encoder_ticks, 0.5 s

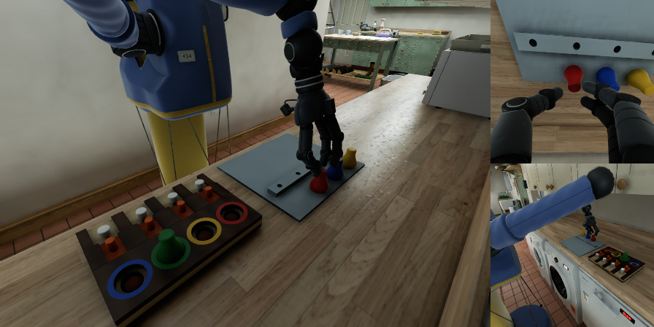R joints 115 29 -113 105 -66 0 72, 847 -89 998, 33 6 -94, -6 100 4, 33, tips 0 -28 177, 15 27 178, -15 27 178. Torso joints 630. Camera 1089 -552 1310, -63 55 -54, 65 76 1
3355,2383,760,3239,1302,2048,2863,33,0,-28,177,15,27,178,-15,27,178,630

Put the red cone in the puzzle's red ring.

3343,2380,748,3242,1317,2033,2865,3,0,-18,177,15,18,178,-15,16,178,630
